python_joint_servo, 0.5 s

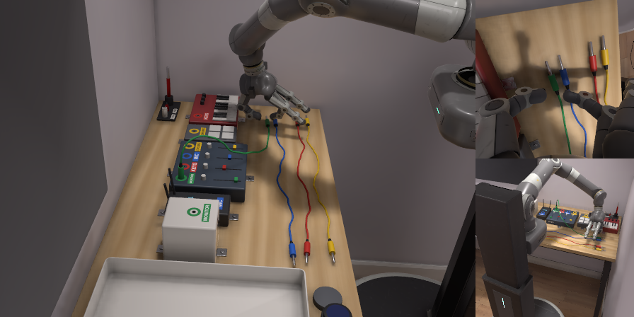R joints -10 75 -49 83 -119 -63 -21, 575 -272 831, -23 -17 -96, -96 17 21, 27, tips 0 -26 158, 30 125 157, 0 25 160, -30 124 157. Torso joints 850. Base. Camera 436 1126 1564, 13 -83 -54, -98 -18 4
arm.servo_j([-0.175, 1.301, -0.861, 1.446, -2.076, -1.107, -0.360])
arm.gripper.move(0.027)
arm.move_thumb(0.000, -0.026, 0.158)
arm.move_index(0.030, 0.125, 0.157)
arm.move_middle(0.000, 0.025, 0.160)
arm.move_ring(-0.030, 0.124, 0.157)
torso.move(0.850)
base.move(0.000, 0.000, 0.000)

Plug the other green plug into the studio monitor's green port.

arm.servo_j([-0.184, 1.348, -0.861, 1.443, -2.076, -1.058, -0.362])
arm.move_middle(0.000, 0.025, 0.161)
